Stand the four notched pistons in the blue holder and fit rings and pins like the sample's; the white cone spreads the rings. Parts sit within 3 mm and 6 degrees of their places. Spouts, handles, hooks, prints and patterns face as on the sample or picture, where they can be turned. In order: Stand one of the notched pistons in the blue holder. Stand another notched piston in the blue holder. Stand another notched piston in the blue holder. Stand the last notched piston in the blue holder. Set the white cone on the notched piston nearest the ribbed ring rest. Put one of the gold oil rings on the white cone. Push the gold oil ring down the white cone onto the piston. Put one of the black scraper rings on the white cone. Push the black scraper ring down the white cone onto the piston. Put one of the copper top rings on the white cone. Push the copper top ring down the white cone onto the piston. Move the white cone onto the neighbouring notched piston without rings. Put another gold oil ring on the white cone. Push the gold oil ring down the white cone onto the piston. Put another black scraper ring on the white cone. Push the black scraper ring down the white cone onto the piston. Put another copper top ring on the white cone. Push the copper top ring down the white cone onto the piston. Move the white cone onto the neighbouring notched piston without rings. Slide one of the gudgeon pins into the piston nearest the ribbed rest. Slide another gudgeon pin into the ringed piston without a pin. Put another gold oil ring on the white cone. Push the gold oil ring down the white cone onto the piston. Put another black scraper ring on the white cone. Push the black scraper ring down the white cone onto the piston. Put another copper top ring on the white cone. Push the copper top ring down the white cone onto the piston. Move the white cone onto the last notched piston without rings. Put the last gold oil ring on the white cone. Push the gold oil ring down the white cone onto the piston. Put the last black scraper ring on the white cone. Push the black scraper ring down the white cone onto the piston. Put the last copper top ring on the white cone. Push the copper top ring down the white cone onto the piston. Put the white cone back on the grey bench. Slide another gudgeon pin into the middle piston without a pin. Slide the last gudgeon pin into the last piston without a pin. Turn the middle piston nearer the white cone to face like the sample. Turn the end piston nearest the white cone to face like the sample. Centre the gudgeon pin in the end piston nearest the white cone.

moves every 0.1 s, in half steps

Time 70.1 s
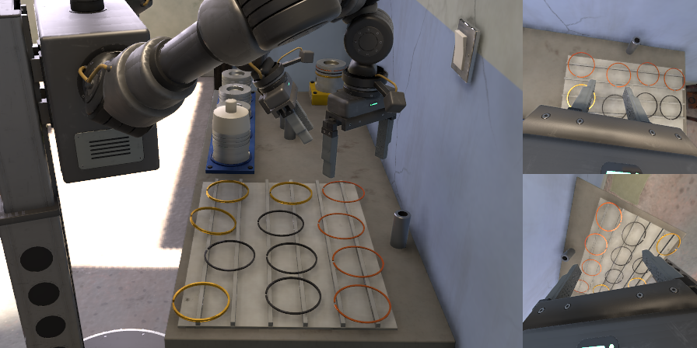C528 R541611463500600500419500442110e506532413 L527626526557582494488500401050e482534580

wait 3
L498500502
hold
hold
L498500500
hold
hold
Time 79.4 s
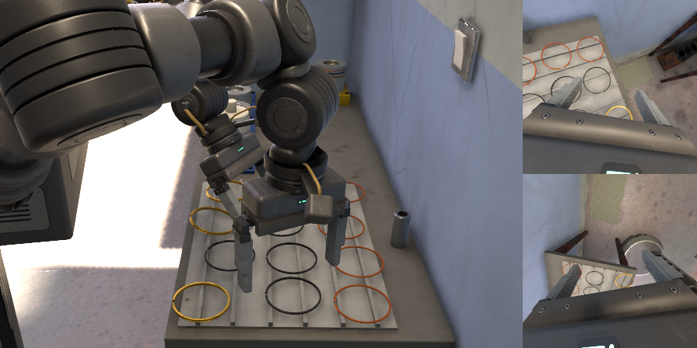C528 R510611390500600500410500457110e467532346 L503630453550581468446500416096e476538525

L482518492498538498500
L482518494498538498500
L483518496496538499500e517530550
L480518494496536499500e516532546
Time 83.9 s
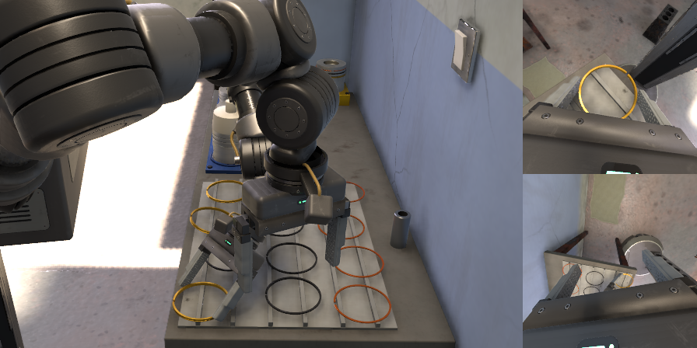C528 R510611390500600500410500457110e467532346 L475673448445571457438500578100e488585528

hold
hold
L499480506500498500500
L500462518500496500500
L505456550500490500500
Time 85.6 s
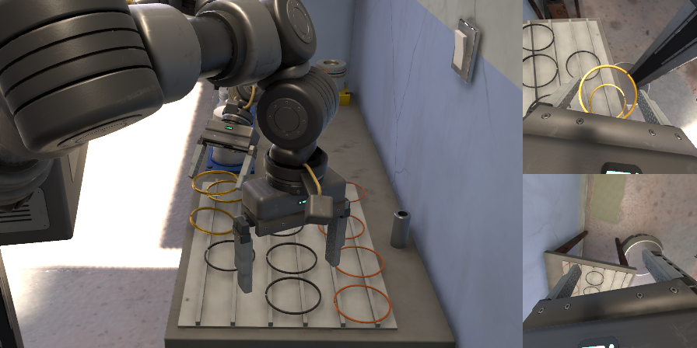C528 R510611390500600500410500457110e467532346 L478647514472571435408500540100e460565603

L507468605500478500500e409502579
L507468607500478500500
L509468607500478502500
L509468607502478502500e415506549
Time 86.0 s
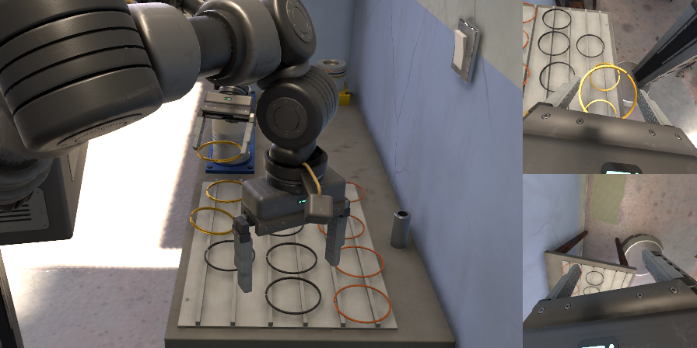C528 R510611390500600500410500457110e467532346 L479641534482570431404501526100e439565618

L509468607502478500500
L509468607500478500500
L509466609500478500500
L509466609500480502500
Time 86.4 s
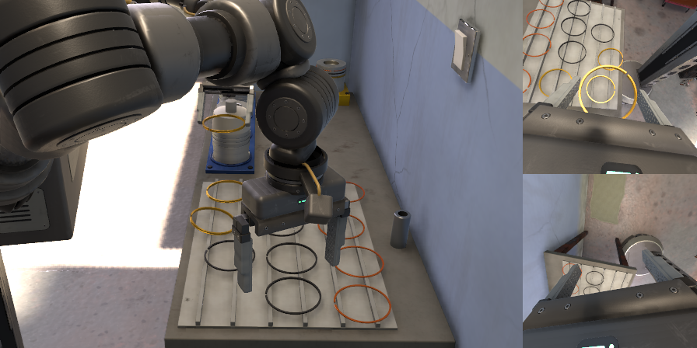C528 R510611390500600500410500457110e467532346 L481633560495570429400501508100e422566626

L511468608502480502500
L511468606502478500500
L509474607500478500500
L507502597500482500500
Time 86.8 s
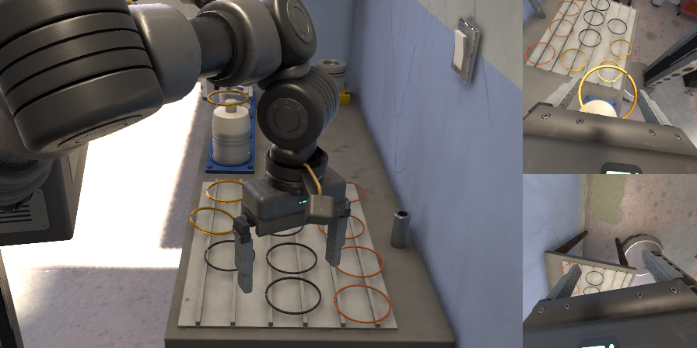C528 R510611390500600500410500457110e467532346 L482626583506570429400500492100e412566628

L509532578502486502500
L506544548502490502500
L504540520
L501524504
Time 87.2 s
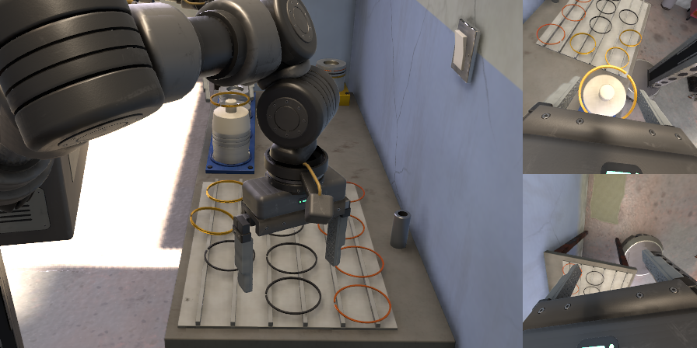C528 R510611390500600500410500457110e467532346 L483634594511570430401500484100e412569629

hold
hold
hold
hold
hold
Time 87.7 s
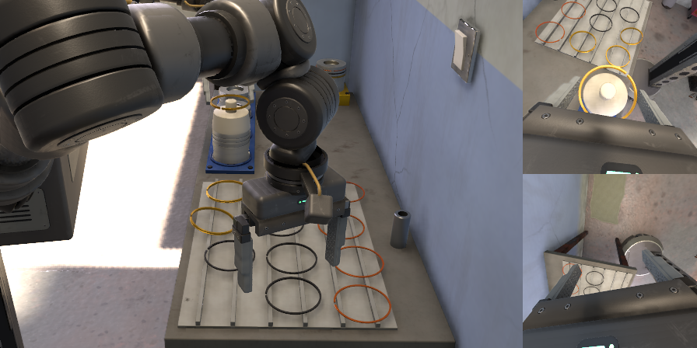C528 R510611390500600500410500457110e467532346 L483635594511571430401500484100e412569629

L503512497
L505524497
L503534497
L502538500
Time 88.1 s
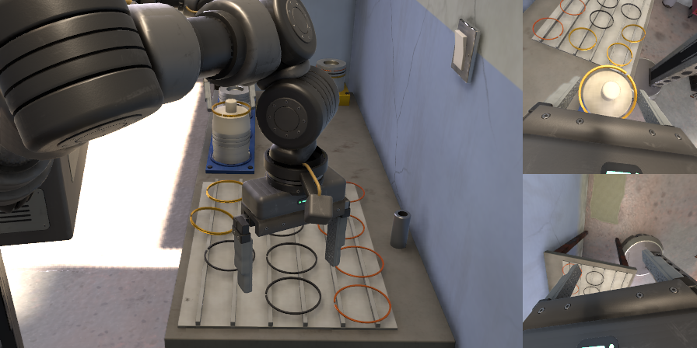C528 R510611390500600500410500457110e467532346 L484640593511571430401500484100e413571629

L500538500
L500530500500500500506
L500518500
hold
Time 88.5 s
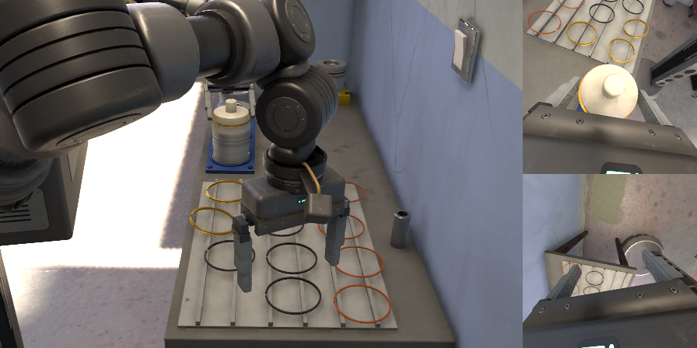C528 R510611390500600500410500457110e467532346 L484645594511571430401500485101e415573629

hold
hold
hold
L500498500
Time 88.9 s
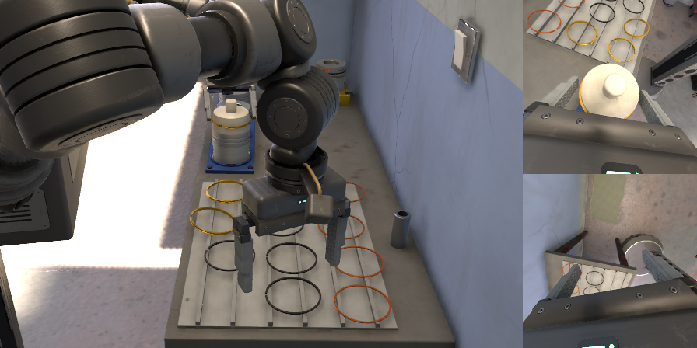C528 R510611390500600500410500457110e467532346 L484646594511571430401500484106e415573629

L500490498496500499500
L500484498491500498500
L500484500489500498500
L500486502492500500500
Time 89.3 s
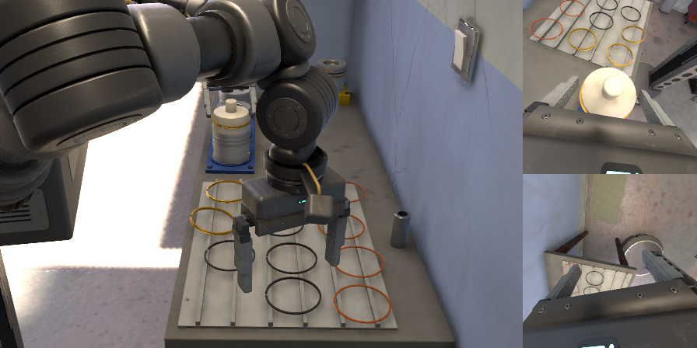C528 R510611390500600500410500457110e467532346 L484643593512567426401500484106e414573629

hold
hold
hold
L498500498500500500489
hold
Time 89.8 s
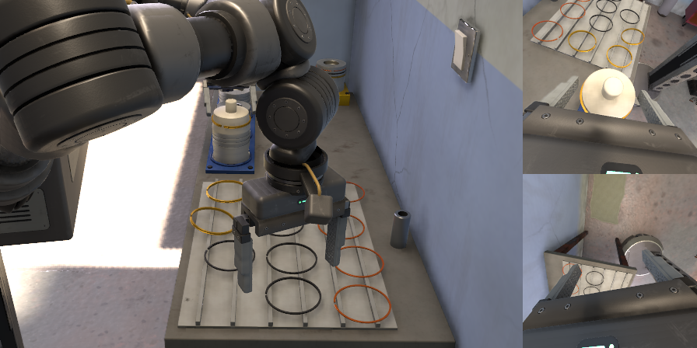C528 R510611390500600500410500457110e467532346 L484642593511566426401500485106e414573629

hold
hold
hold
hold
L500506500
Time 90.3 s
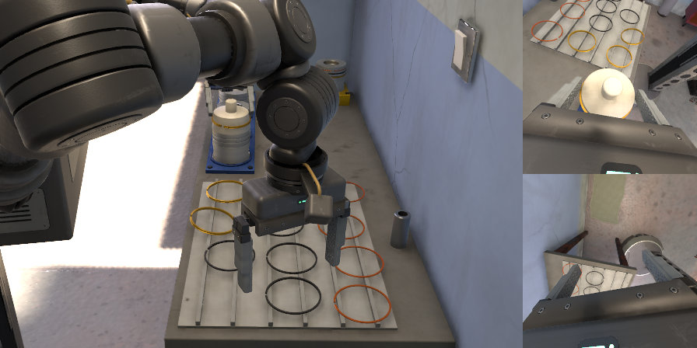C528 R510611390500600500410500457110e467532346 L484642593512566426401500484095e414573629

L500516500
L500526500
L500532500
L500534502500500500503
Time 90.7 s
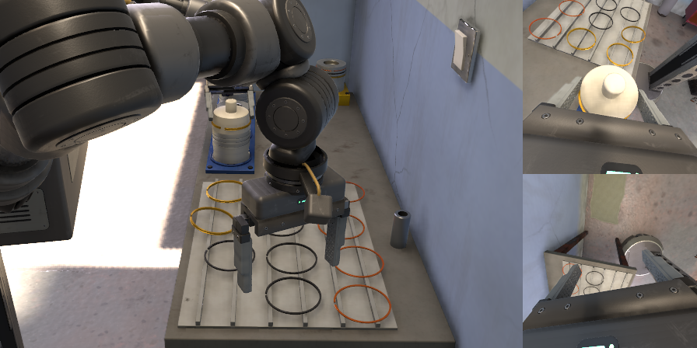C528 R510611390500600500410500457110e467532346 L484646593512565425401500485096e415575629

L500536502
L499536504
L499532506
hold
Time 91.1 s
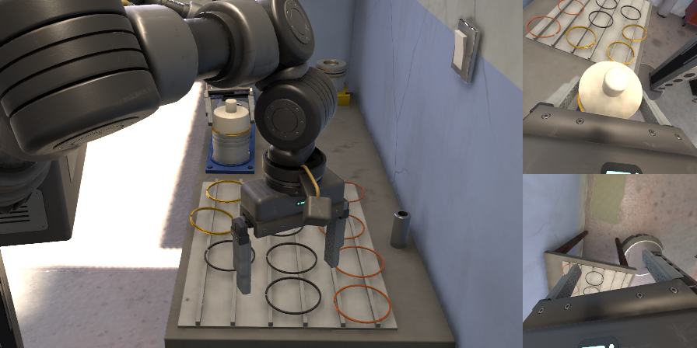C528 R510611390500600500410500457110e467532346 L484649593512564424401501485099e416577629

hold
hold
hold
hold
L500526502
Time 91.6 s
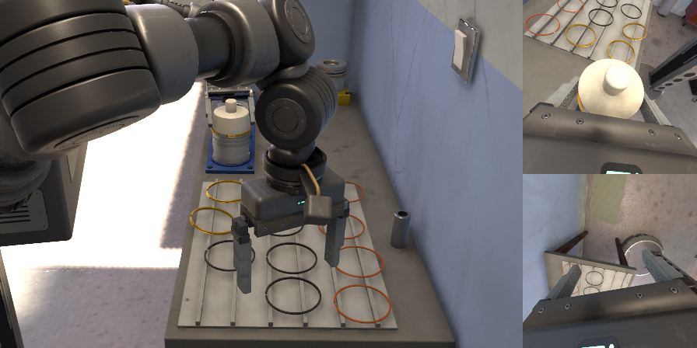C528 R510611390500600500410500457110e467532346 L484650593512565425401500485099e416577629

L500542502
L500552502
L500548502
L500536502
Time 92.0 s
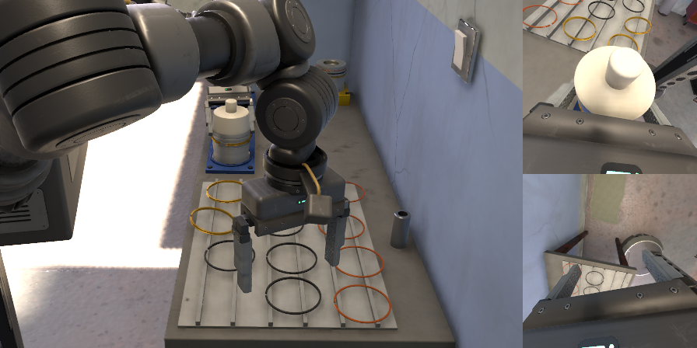C528 R510611390500600500410500457110e467532346 L484657593512565425401500485099e417580629

L500530502
L500520502
hold
hold
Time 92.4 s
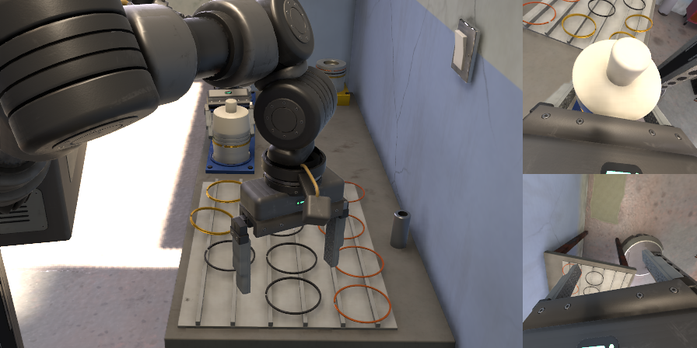C528 R509611390500600500410500457110e467532346 L484658593512565425401500485099e418580628

hold
L500520502502500502511
hold
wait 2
L500510498502500500500
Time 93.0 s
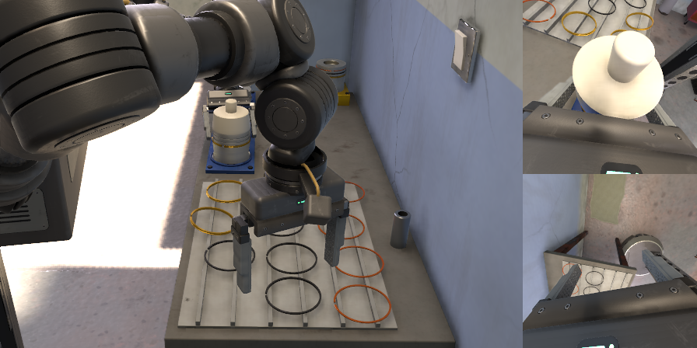C528 R510611390500600500410500457110e467532346 L484659594512565425401500485110e418581629

L500490498
L499466496
L501428496
L502404489500502500500
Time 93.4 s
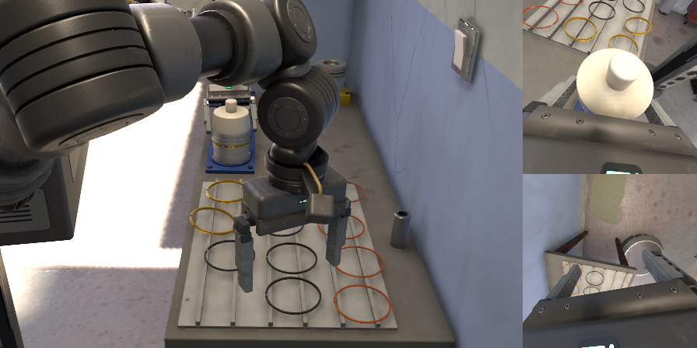C528 R510611390500600500410500457110e467532346 L484655593511566425401500485110e416578629

L506402470502508500500
L513414448504516499500
L522444424504522499500
L527476406504526499500
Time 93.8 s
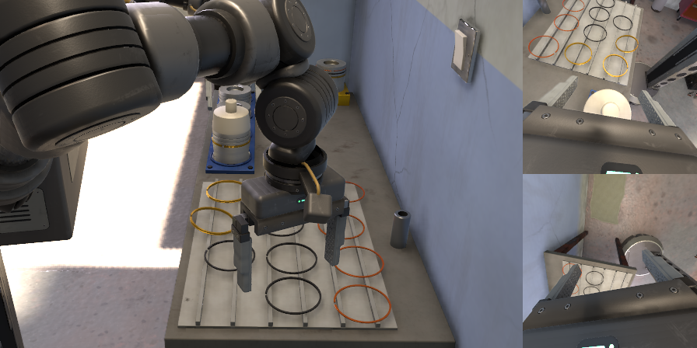C528 R510611390500600500410500457110e467532346 L487635583505567426400501494110e419570627

L527504398505528497500e573480470
L526518396505530497500
L527524398505530497500
L527526398505528497500
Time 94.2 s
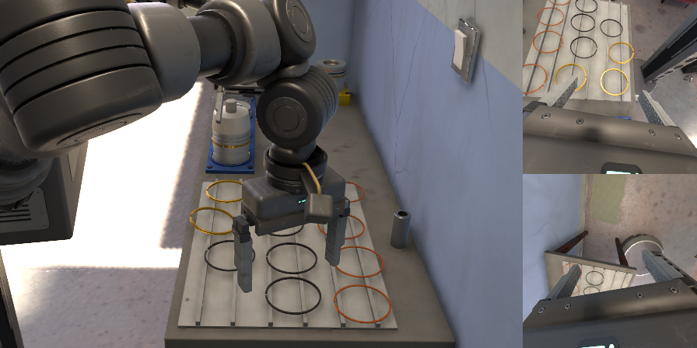C528 R510611390500600500410500457110e467532346 L493637562490571430401502516110e436567620

L527524398505528497500
L527524400505530497500
L527524400505530497500
L527526400505528497500
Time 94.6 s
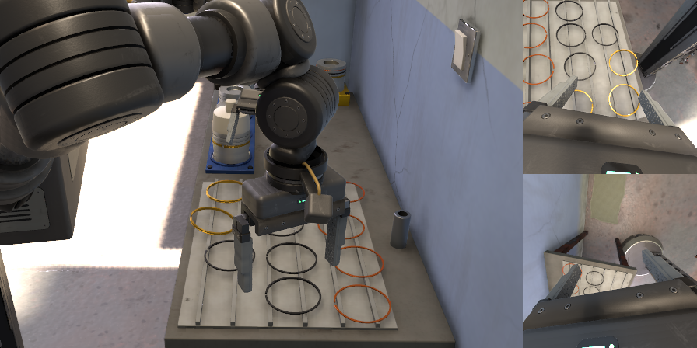C528 R510611390500600500410500457110e467532346 L499642540477574437407503538110e456567606

L527526400505528497500
L528524402505530497500
L527524400507530496500
L528524402507528496500
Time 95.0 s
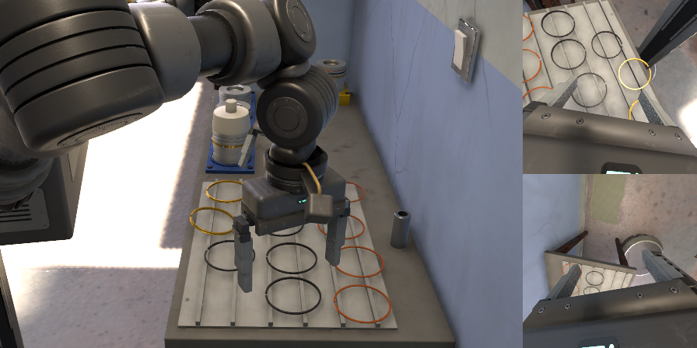C528 R510611390500600500410500457110e467532346 L504647521466576445416503555110e474567585

L529526399505528497500
L530526401505528497500
L530526401505528497500
L528526404505528495500
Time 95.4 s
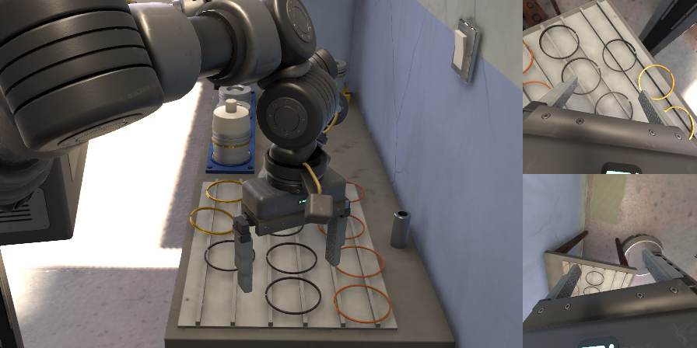C528 R510611390500600500410500457110e467532346 L512653498456580458432501573110e486569555

L525530411505526495500
L522538424505520497500
L514540452503512497500
L506536480
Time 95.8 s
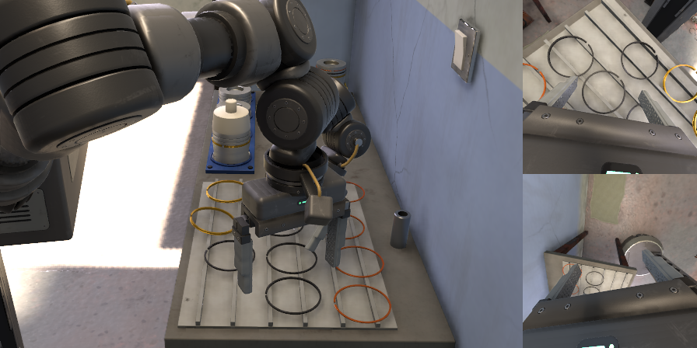C528 R510611390500600500410500457110e467532346 L516661482452582468444500583110e488575529

L502522500
L501508504500500500500
L500502502
hold
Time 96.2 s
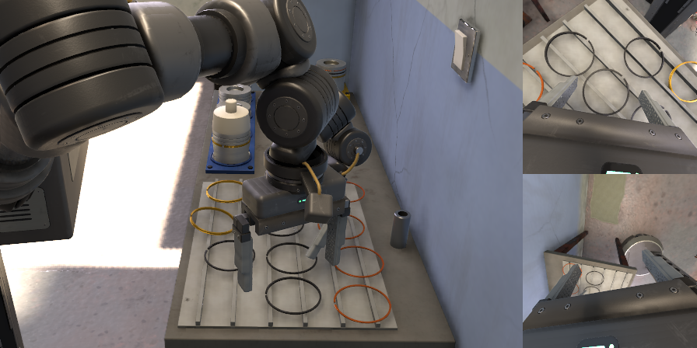C528 R510611390500600500410500457110e467532346 L517664482452582468445500583110e488578527

L500502498
L500512500
L500524500
L500534500
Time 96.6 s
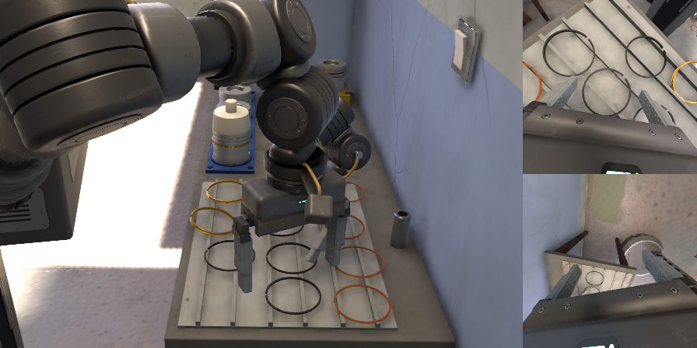C528 R510611390500600500410500457110e467532346 L517666481452582468444500583110e488580526

L500538498
L500534498
L500524500
L498512500
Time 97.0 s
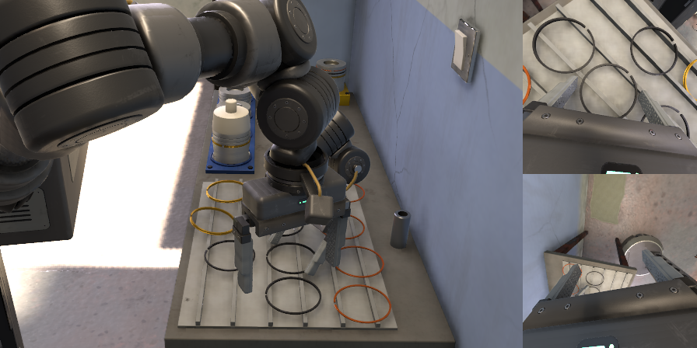C528 R510611390500600500410500457110e467532346 L517673481452582468445500583110e488585525

L500504500
hold
L500500500500500500489
hold
hold
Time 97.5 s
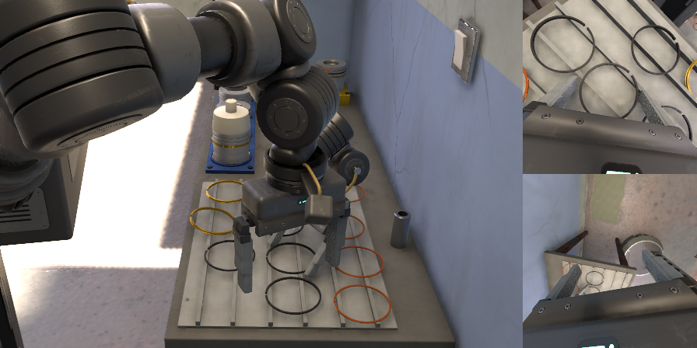C528 R510611390500600500410500457110e467532346 L517674481452582468445500583110e488586525

hold
hold
hold
L499480506500498500500
L496460517500494500500
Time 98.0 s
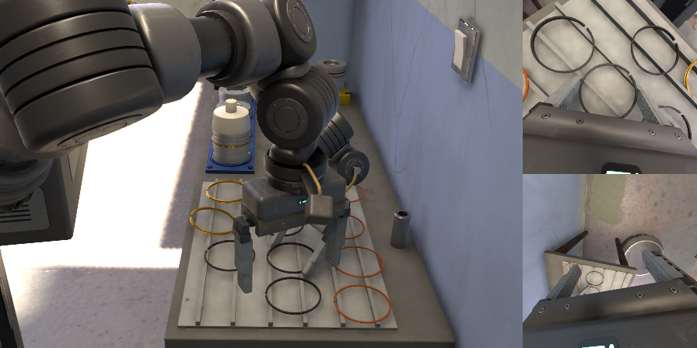C528 R510611390500600500410500457110e467532346 L517672481452582468444500583100e488584526

L487452546500488500500
L477454573500480500500
L473456592498474500500
L472458596498474500500
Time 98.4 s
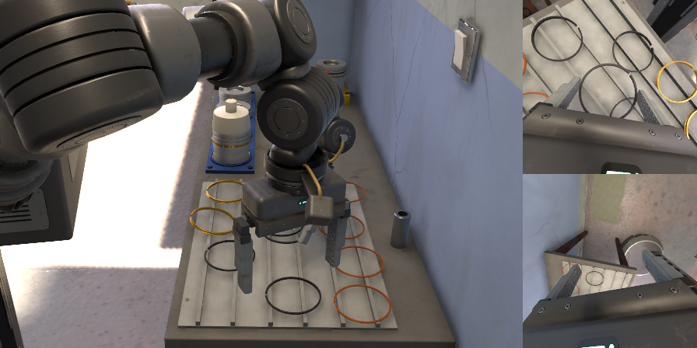C528 R510611390500600500410500457110e467532346 L513663494457582462433500575100e487573549

L470460599500472500500e464458637
L470460597500472502500e455460631
L470460599500472502500e446468626
L472460598500472502500
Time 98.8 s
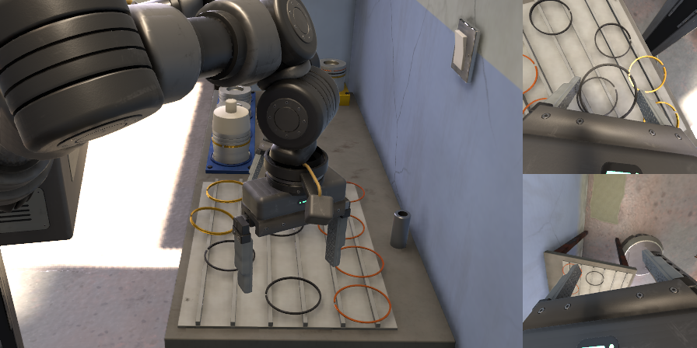C528 R510611390500600500410500457110e467532346 L506654515466582454419500559100e478565577

L472460598500472500500
L473462600500470500500
L472462598500472502500
L472460596500472502500
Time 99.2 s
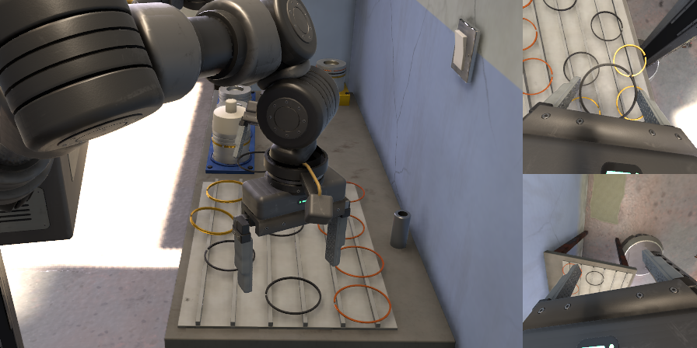C528 R510611390500600500410500457110e467532346 L501647534476582448410500543100e462561599

L472460598500472500500
L473462600500472500500
L472462598500472500500
L472462598500472502500e412504556
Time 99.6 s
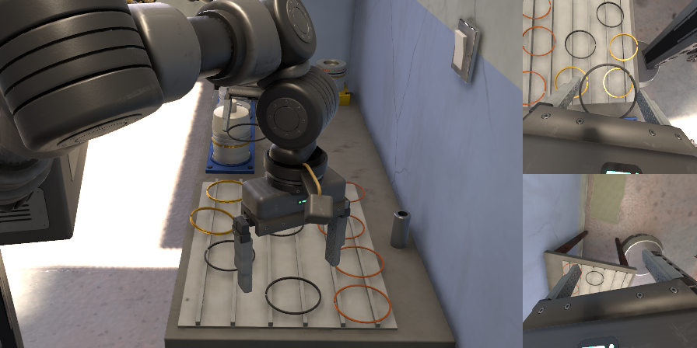C528 R510611390500600500410500457110e467532346 L495639555487582444403500523100e442558615

L473462600500472502500
L475460600500472502500
L474460598500472500500
L474468598500474500500e431514529
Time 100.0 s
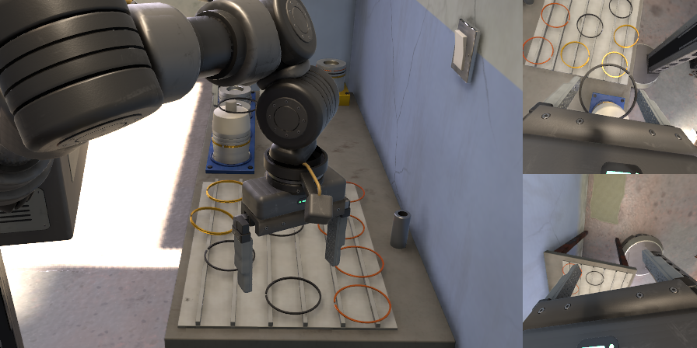C528 R510611390500600500410500457110e467532346 L488629578501582442400500499100e423560624

L476498589500476500500e444526525
L481528574500480502500
L489542543500488502500
L498538517
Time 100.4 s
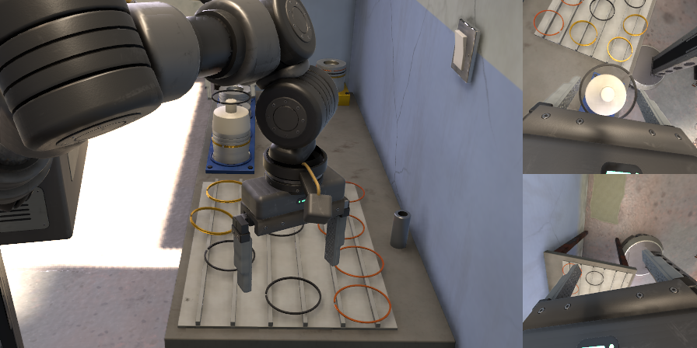C528 R510611390500600500410500457110e467532346 L484631593508581443401500485100e414565628

L500524502
hold
L500500500502500500500
hold
